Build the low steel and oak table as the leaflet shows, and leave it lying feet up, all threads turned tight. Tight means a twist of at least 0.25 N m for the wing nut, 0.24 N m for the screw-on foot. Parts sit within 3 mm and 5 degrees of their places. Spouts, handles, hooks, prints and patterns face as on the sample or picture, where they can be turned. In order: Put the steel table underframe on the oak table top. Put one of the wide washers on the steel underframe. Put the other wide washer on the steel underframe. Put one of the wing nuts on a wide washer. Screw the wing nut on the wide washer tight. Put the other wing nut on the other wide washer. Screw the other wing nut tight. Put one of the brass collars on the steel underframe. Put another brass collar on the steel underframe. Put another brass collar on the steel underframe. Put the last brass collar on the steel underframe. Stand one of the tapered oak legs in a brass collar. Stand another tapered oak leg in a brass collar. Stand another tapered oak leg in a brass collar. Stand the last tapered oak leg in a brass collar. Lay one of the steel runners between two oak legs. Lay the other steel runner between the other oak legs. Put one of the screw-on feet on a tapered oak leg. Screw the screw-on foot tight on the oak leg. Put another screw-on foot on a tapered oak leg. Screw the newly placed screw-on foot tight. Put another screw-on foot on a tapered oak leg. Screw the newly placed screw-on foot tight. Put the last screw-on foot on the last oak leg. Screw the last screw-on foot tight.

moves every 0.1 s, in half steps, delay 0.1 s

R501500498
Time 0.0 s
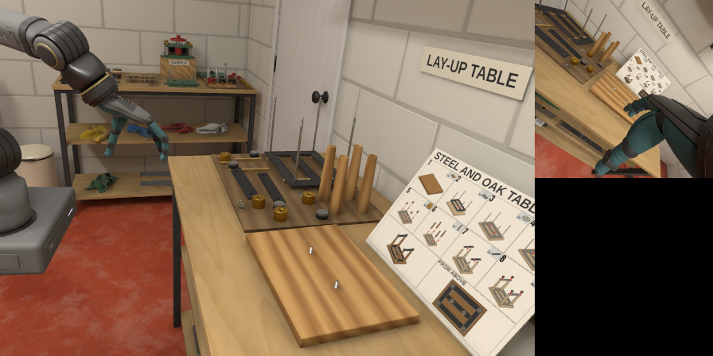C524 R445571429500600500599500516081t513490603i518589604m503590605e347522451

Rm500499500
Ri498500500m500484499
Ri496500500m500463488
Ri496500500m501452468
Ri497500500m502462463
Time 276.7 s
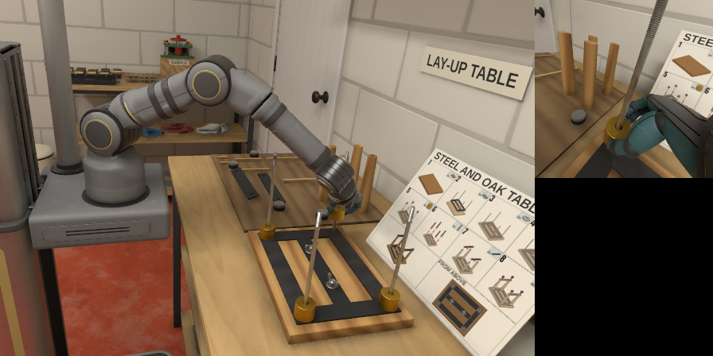C524 R557622478480587546591499541031t513517604i520561605m505560605e479541453

R500540500
R500526500
R500518500t501515497i499492498m500493498
R500510500t501505499i499497499m500497499
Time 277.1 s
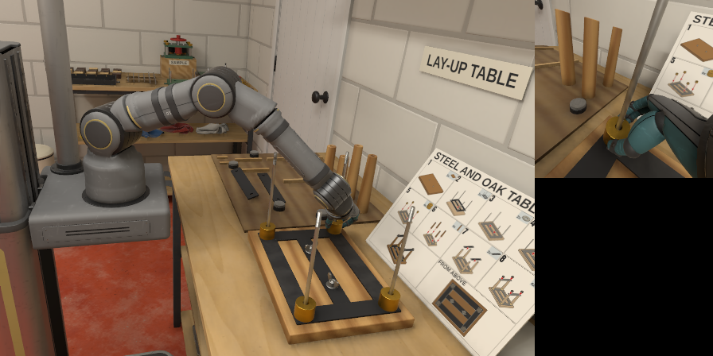C524 R557629478481587545591499541031t512517604i520561606m506560606e480544452

Rt501499500i500501500m499500500
Rt500499500i500501500m499501500
Rt500498500i500502500m500502500
Rt500498500i500502500m500503500
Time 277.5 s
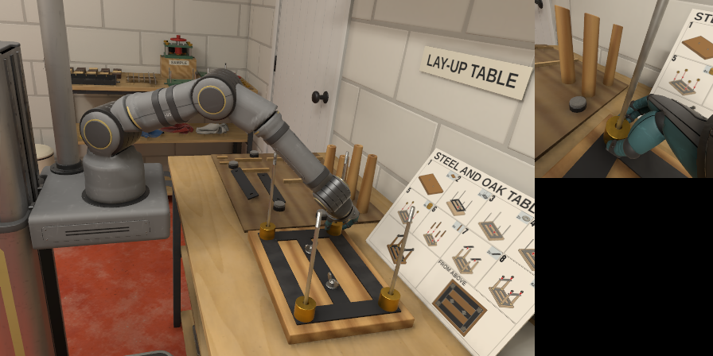C524 R557630478481587545591499541034t513515604i521562606m505562606e480545452

Rt500495500i500506500m500507500
Rt500494500i500506500m500507499
Rt500496500
hold
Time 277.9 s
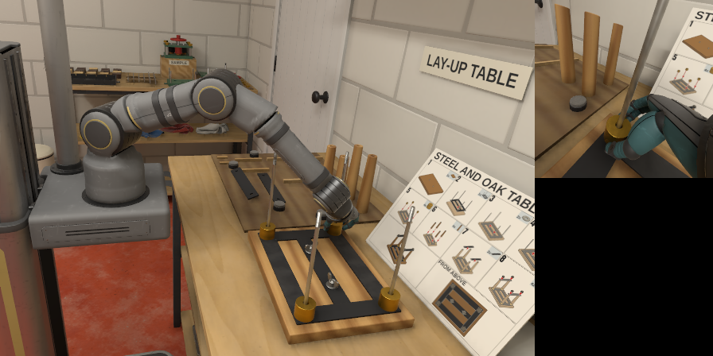C524 R557630478481587545591499541045t512510604i521568606m505568606e480545452

hold
hold
R502484491m500499500
R507466485
R515438473
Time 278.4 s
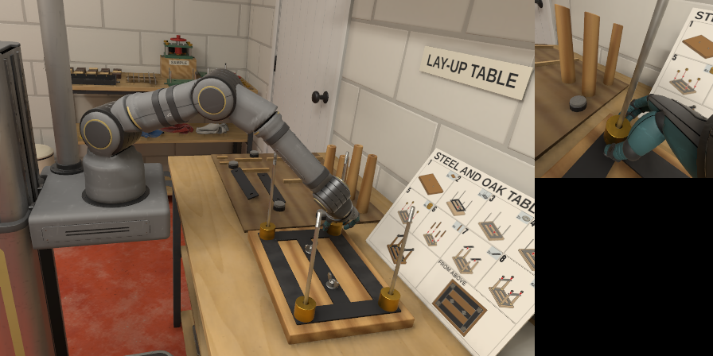C524 R557629478481587545591499541047t512510604i521569606m505570605e480544452

R526418469498498499500t500503500i499497500m500498500
R548402475494494498500t500504500i499498500m500499500
R567396489490492497500t501511499i499495499m500496499
R575394516485488493500t500503500i500499500m500499500
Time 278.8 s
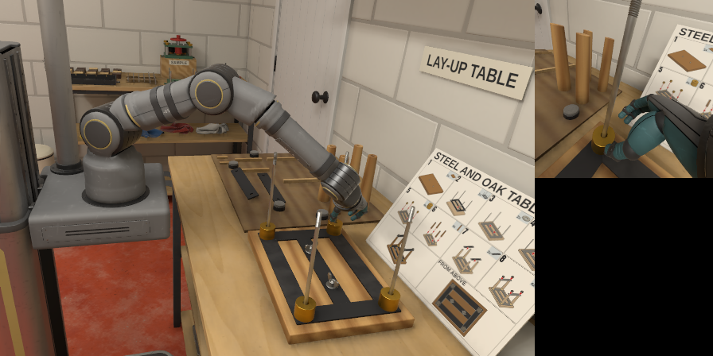C524 R562616473481588544591499543043t512512604i520567606m505568605e480543453

R568396544482486490500t500499500
R545404577479484488500
R523412603478482486500
R500424621479482485500
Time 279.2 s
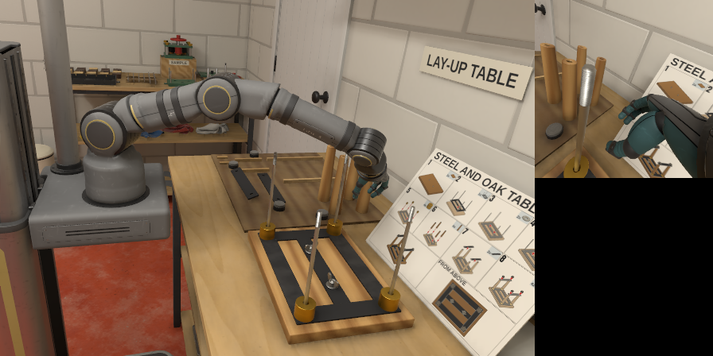C524 R572601480482592534587499549041t513513604i520567606m505567605e482546460

R487432630479482485500
R476438631482484485500
R469444633482484485500
R466450634482484485500
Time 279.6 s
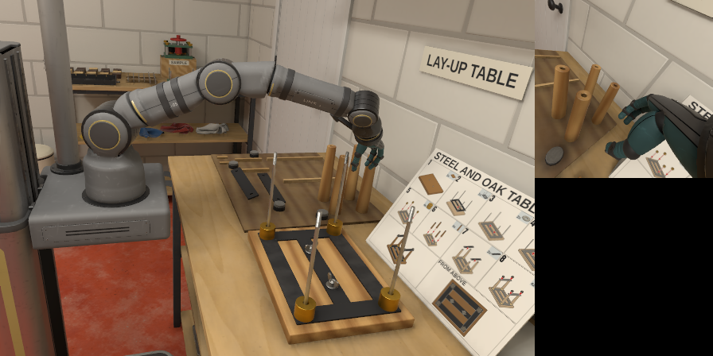C524 R570591500487597521582498558041t512513604i520567606m505567605e478538470

R463454637482484485500
R461462637480484483500
R458472634480482483500e462478573
R456494620481482482500
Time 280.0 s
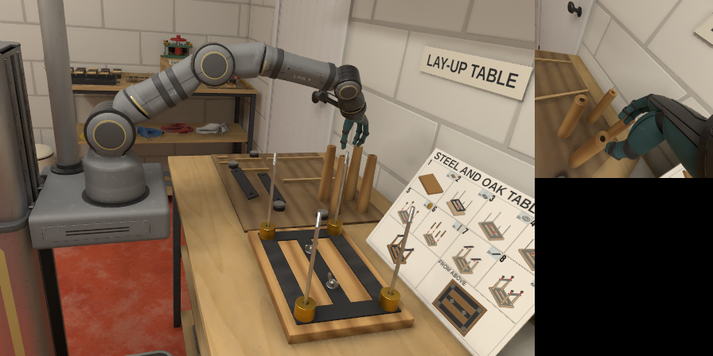C524 R565584521494599510576498565041t512513604i520567606m505567605e472532481

R460514600483484483500
R469532568488488487500
R479536537492492491500
R487528515
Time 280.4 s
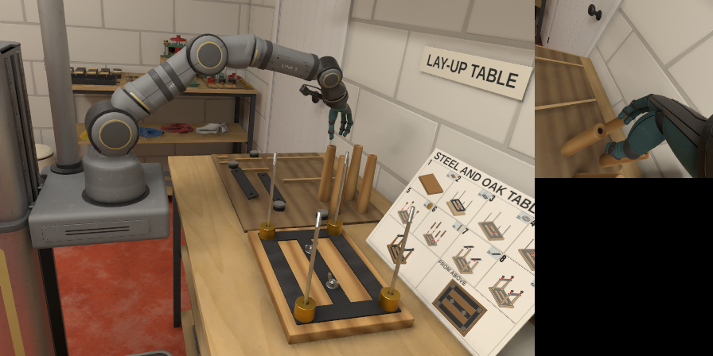C524 R559586536502600501570498571041t512513604i520567606m505567605e468531488

hold
hold
hold
hold
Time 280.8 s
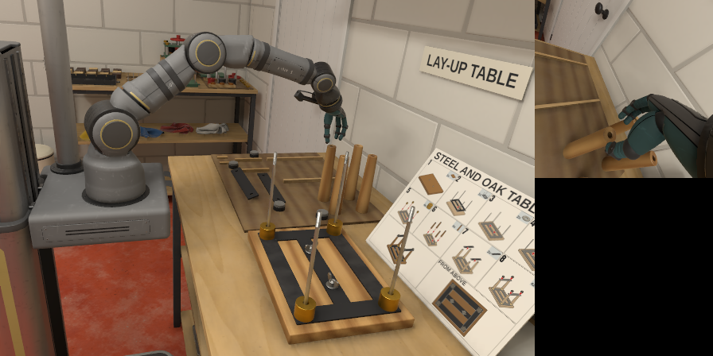C524 R558589537504600500569497572041t512513604i520567606m505567605e467530488

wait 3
R501512496
R502526494
R502544494
R503550497
